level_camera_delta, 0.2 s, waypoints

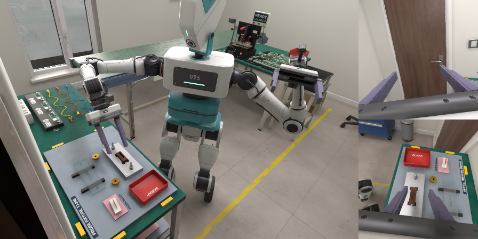R -211 613 647, 37 83 -42, -74 -1 -67, 62. L 403 311 623, -41 7 -91, -91 -2 41, 128. Base. Camera 716, 4 58 82, 100 -7 0

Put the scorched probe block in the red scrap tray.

R512498510495499495500 L501500500500500500500 B500500500
